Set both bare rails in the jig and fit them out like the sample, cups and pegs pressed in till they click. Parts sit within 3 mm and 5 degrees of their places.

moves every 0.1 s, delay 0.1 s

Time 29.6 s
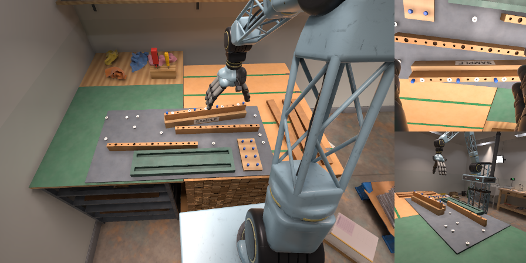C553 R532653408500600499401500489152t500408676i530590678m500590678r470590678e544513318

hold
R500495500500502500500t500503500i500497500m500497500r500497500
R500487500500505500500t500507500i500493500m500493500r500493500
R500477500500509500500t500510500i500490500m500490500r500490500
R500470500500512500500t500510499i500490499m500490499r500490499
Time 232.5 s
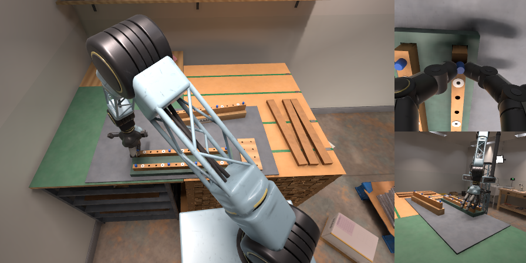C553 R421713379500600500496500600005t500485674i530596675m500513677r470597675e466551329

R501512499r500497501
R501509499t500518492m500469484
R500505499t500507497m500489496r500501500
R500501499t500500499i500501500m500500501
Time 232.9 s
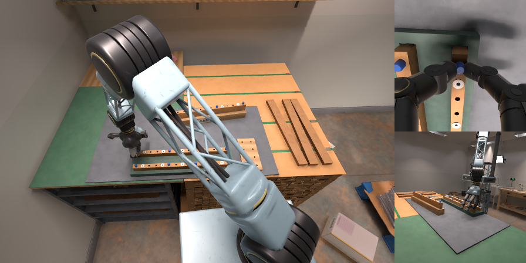C553 R421713379500600501496499600006t500484674i530595676m500513677r470595676e466551328

Rt500500499m500501501
R501501499t500499500
Rm500500499
Rt500498500m500502499
Rt500497500m500502499
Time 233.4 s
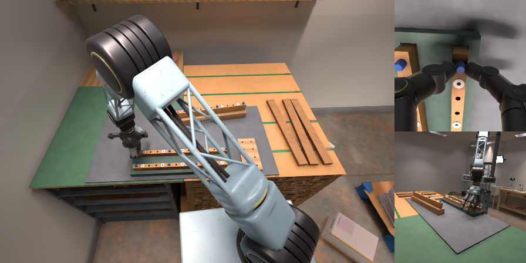C553 R421714379500600500496500600011t500482674i530596675m500516677r470597675e467551328

R500498500
R500489502t500499500m500501500
R500480505t500501500i500501499r500502499
R499482510t500500501i500514492m500502501r500515492
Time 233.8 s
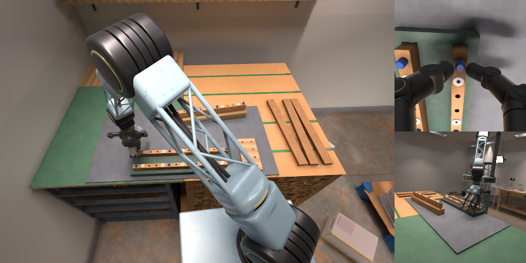C553 R421708380500600500496500600014t500480674i530597675m500517677r470598675e468549327

R499491515t500498502i500517490m500503501r500517490
R499500514i500516490r500516490
R499504509t500498501i500513491r500514490
R500506503i500510493r500512491
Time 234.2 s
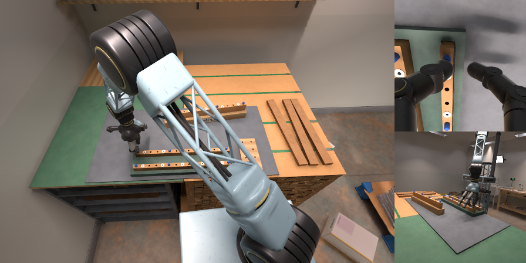C553 R421708384500600500496500600018t500478676i530616663m500520678r470619662e469550329

R501508501t500499500i500508494
R501510500i500506495
R500512500
Rt500498501r500501499
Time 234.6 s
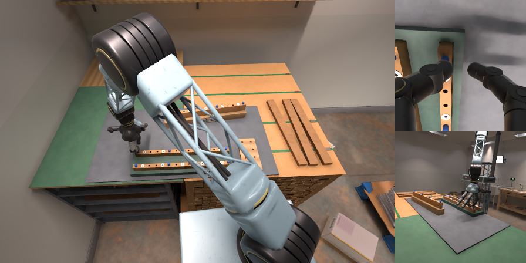C553 R420710385500600499496501600017t500479674i530624658m500520678r470624658e468551331

R500510501
Rt500497502
Rt500497503
R500509501r500502498
R500504501t500496503
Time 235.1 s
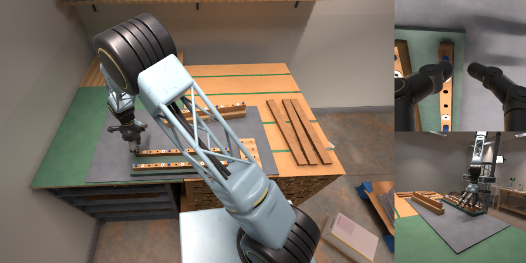C553 R420709385500600499496501600018t500479675i530624657m500520678r470623659e468551331

R501499500
R505495497
R511491492r500503497
R524489485t500501500
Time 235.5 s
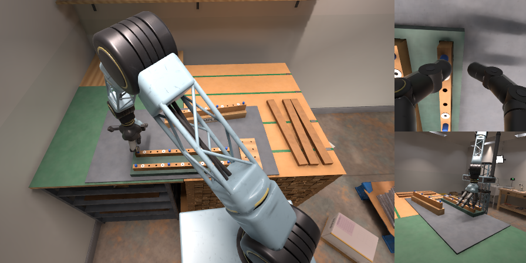C553 R423707383500600500496500600021t500475677i530624657m500520678r470622659e470548329

R536491479t500502499
R544494476
R545495474
R545497474
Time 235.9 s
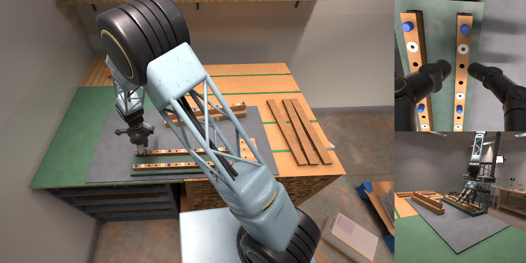C553 R439704374500600500496500600020t500477676i530624657m500520678r470622659e479538325

R545498474
R544500474
R542502476
R531505482
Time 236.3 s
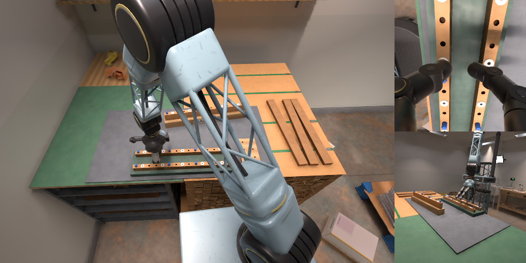C553 R455704364500600500496500600020t500477676i530624657m500520678r470622659e487531323

R519506489
R509505495
hold
hold
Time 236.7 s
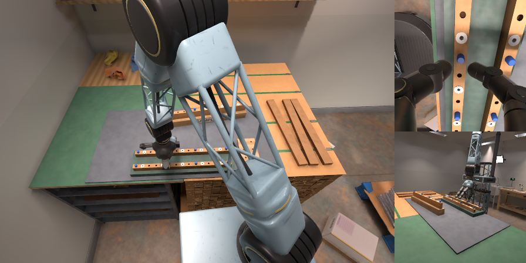C553 R463706360500600500496500600020t500477676i530624657m500520678r470622659e489530323

hold
R499502510
R499504519
R500505518
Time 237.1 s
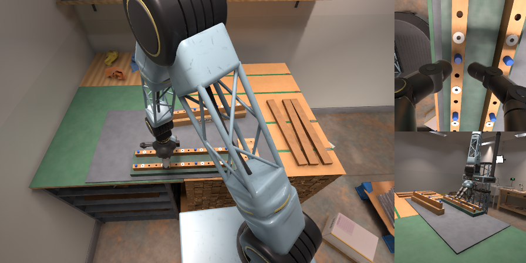C553 R463707364500600500496500600020t500477676i530624657m500520678r470622659e489532325

R500505511
R500507504
R500509500
R500509500
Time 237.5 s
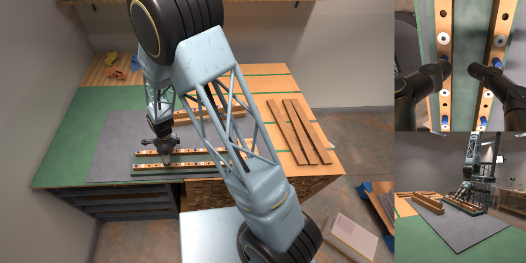C553 R463709366500600499496501600019t500478676i530624657m500520678r470622659e488534328

R500511501
hold
Rt500498502
Rt500497502
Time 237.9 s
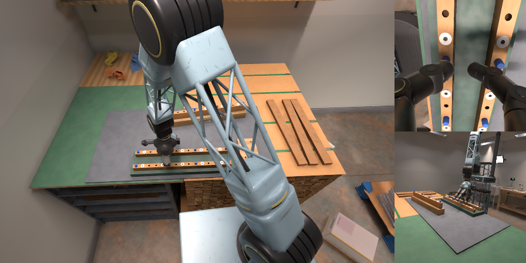C553 R462710366500600498495502600018t500479674i530624657m500520678r470622659e488535330

hold
Rt500497503
R500504501t500496503
R500498501t500494503m500502500
R500492501t500494503
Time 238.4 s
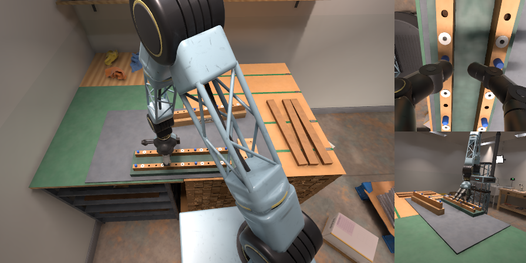C553 R463708366500600499496501600022t500476677i530624657m500521678r470622659e489534329

R500484500
R500472499t500496499m500504500
R500462499t500495498m500507500
R500453500t500492498m500510500
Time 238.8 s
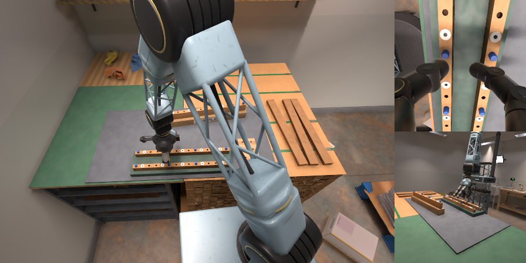C553 R462696366500600500496500600032t500471676i530624657m500526678r470622659e493527321

R501449501t500490499m500512500
R501452501t500489500m500512500
R500458500t500488500m500512500
R500471500t500489500m500511500
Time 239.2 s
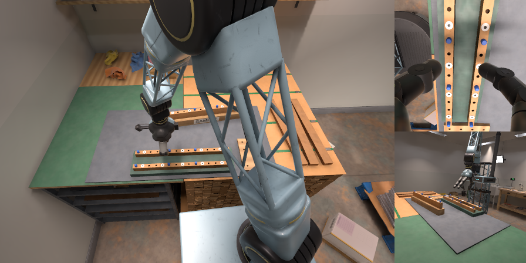C553 R462679366500600500496500600055t500460676i530624657m500538678r470622659e502517309

R500483500m500507500
R500493500
hold
hold
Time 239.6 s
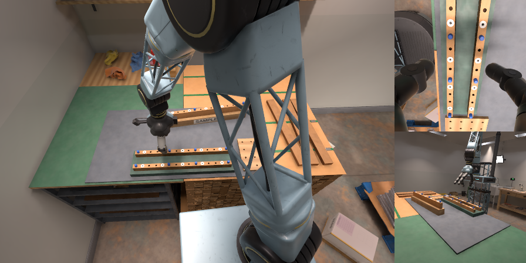C553 R462674366500600500496500600068t500453676i530624657m500545678r470622659e505515307

hold
hold
hold
hold
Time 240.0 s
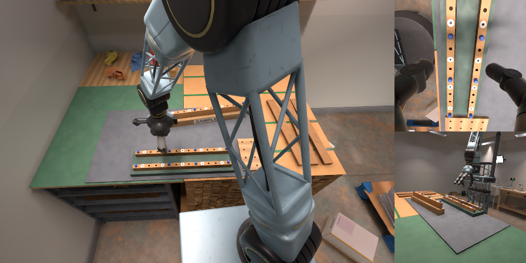C553 R462674366500600500496500600069t500453676i530624657m500545678r470622659e505515307

hold
hold
hold
hold
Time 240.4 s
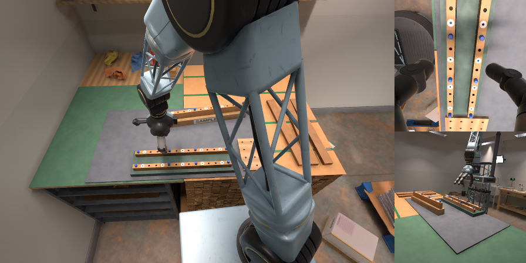C553 R462674366500600500496500600069t500453676i530624657m500545678r470622659e505515307

done
